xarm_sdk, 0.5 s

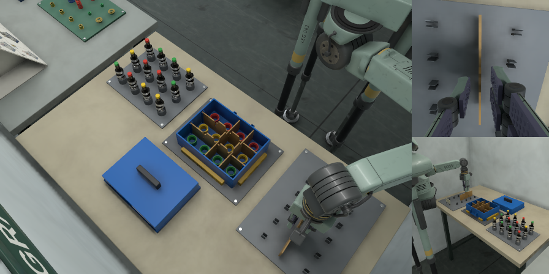R 696 139 92, 0 0 -100, -5 -100 0, 23. Base. Camera 973 79 890, -38 -29 -88, -57 82 -2
arm.set_servo_cartesian([695.8, 138.6, 92.0, -179.9, -0.1, -2.6])
arm.set_gripper_position(164)
base.move(0.0, 0.0, 0.0)

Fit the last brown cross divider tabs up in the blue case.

arm.set_servo_cartesian([695.8, 138.7, 75.3, -180.0, -0.2, -2.6])
arm.set_gripper_position(1)
base.move(-0.1, 0.3, 0.0)
